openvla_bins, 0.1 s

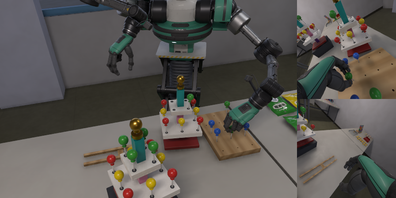R -101 -119 957, 10 86 49, -84 34 -42, 45, tips 15 17 125, 23 77 125, 7 77 125, -10 41 66, -22 39 59. L 350 117 979, 3 74 68, 95 -23 22, 20, tips 15 -29 125, 24 -64 126, 6 -64 126, -10 -40 66, -21 -39 59. Base. Camera 754, -6 -83 -56

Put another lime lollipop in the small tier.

128 128 128 128 128 128 120 128 128 128 128 128 128 128 128 128 128 128 128 128 128 128 128 128 128 128 128 128 14 128 123 127 127 130 128 128 130 128 128 128 128 128 128 128 128 128 128
